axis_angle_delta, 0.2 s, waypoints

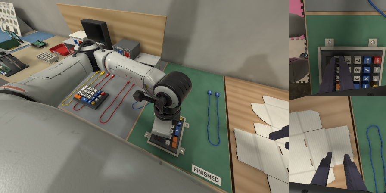R 397 -335 127, 1 0 -100, 34 94 0, 30. L 288 38 47, 0 0 -100, 99 16 0, 7. Base. Head 25 52. Camera 137 32 458, 56 26 -79, 42 -91 0

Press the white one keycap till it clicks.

right position: 0.0 0.0 0.0; rotation: 0.24 0.40 0.88 0.1; gripper: 3.0
left position: 0.0 0.0 -1.0; rotation: 0.01 0.09 -1.00 0.4; gripper: 0.8
base: 0.0 0.0 0.0
